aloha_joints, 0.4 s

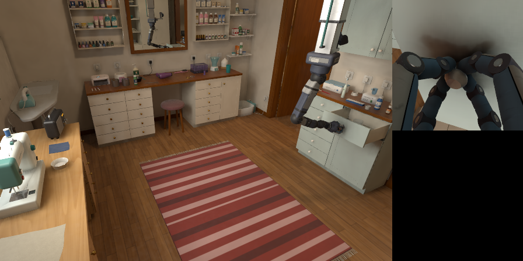R joints 31 -25 104 -2 -6 45, 334 -186 63, 84 -46 -29, -16 -72 68, 11, tips 0 -14 144, 12 0 142, -1 13 144, -17 0 145. Torso joints 282. Base. Camera -1889 -564 1036, 63 61 -47, 70 -72 0
[0.542, -0.441, 1.820, -0.038, -0.108, 0.777, 0.07, 0.000, -0.014, 0.144, 0.012, 0.000, 0.142, -0.001, 0.013, 0.144, -0.017, 0.000, 0.145, 0.282, 0.000, 0.000, 0.000]

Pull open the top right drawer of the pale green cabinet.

[0.529, -0.453, 1.837, -0.020, -0.128, 0.782, 0.00, 0.000, -0.012, 0.142, 0.009, 0.000, 0.141, -0.001, 0.009, 0.142, -0.011, 0.000, 0.143, 0.282, 0.000, 0.000, 0.000]
